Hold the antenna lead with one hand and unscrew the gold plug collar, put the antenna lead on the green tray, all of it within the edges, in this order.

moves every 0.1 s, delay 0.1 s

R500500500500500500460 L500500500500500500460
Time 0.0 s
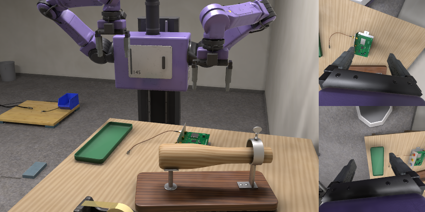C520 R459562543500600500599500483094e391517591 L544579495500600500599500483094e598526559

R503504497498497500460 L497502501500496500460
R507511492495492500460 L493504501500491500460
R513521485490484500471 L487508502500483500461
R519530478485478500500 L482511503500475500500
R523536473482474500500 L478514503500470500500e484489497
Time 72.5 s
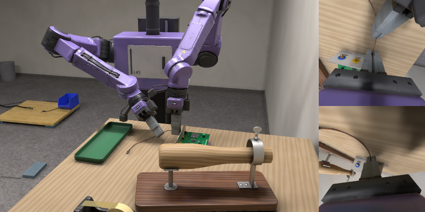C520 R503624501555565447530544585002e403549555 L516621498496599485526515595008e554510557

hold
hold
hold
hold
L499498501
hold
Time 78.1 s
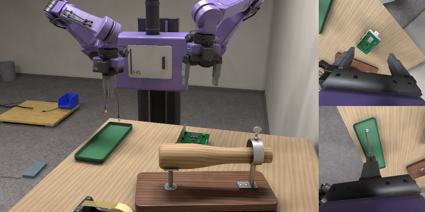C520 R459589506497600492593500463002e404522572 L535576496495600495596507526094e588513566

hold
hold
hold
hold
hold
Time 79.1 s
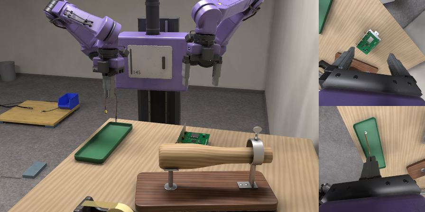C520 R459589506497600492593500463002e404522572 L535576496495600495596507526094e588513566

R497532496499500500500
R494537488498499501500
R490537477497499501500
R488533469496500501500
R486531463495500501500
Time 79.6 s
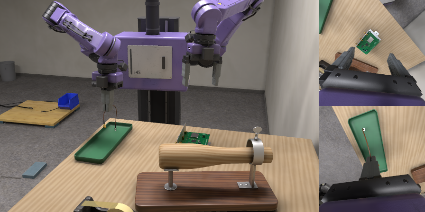C520 R457602502496599491593500464002e403527568 L535576496495600495596507526094e588513567

R485531463495500502500
R486535466495500502500
R488537472
R492537480497500501500
R495533488e504514490
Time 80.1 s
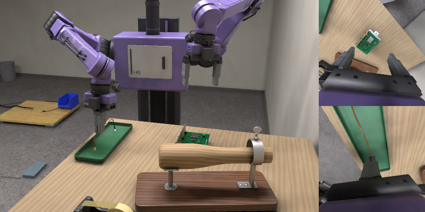C520 R451616488494599485593500464002e406535560 L535576496495600495596507526094e588513567

R498526495
R499519498
R500512499
R500509500
hold
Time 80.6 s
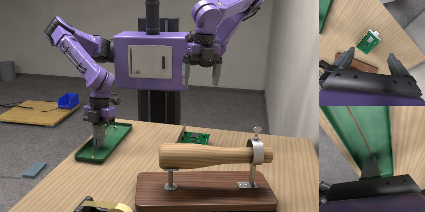C520 R450626486494599484593500464002e407540557 L535576496495600495596507526094e588513566

hold
hold
hold
hold
hold
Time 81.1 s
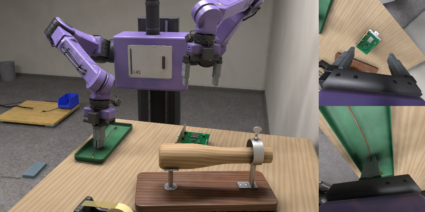C520 R450627486494598484593500464002e407541556 L535576496495600495596507526094e588513566

hold
hold
hold
R500500500500500500512
hold
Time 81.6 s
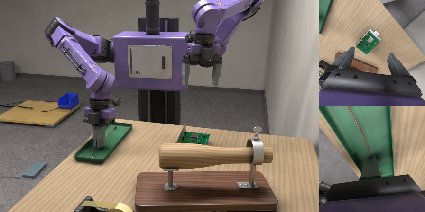C520 R450627486494598484593500464002e407541557 L535576496495600495596507526094e588513566

hold
hold
R500496500
R500489500
R500478500
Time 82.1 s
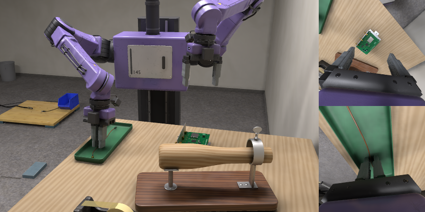C520 R450626486494599484593500464014e407541557 L535576496495600495596507526094e588513566

R500467502
R501458505500500500540
R502452511500500500540
R503450517500500500540
R504449522500500500540
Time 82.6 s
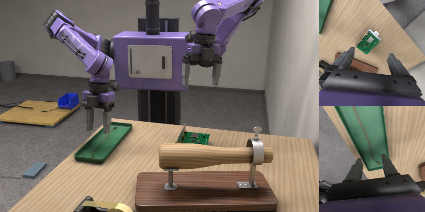C520 R451611488494598484593500464068e406534560 L535576496495600495596507526094e588513566

R504452523
R504456522
R503465518
R503472514
R502482509
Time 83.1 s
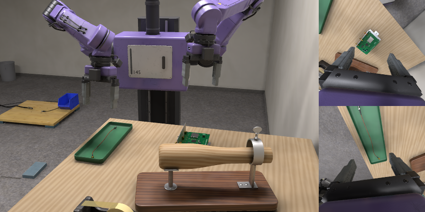C520 R452593497494598483593500464094e403525569 L535576496495600495596507526094e588513566

R501490505
hold
hold
hold
hold
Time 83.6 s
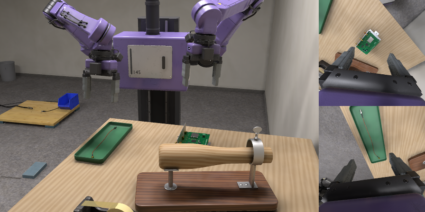C520 R453589498494598484593500464094e403523571 L535576496495600495596507526094e588513566

hold
hold
hold
hold
hold
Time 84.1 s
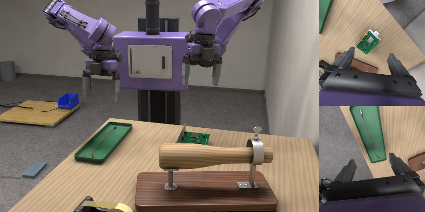C520 R453589498494598484593500464094e403523571 L535576496495600495596507526094e588513566

hold
hold
hold
hold
hold
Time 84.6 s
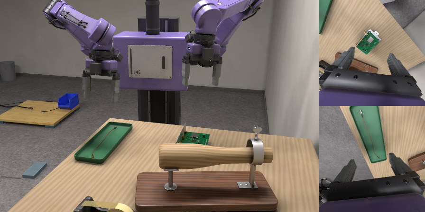C520 R453589498494598484593500464094e403523571 L535576496495600495596507526094e588513566

done
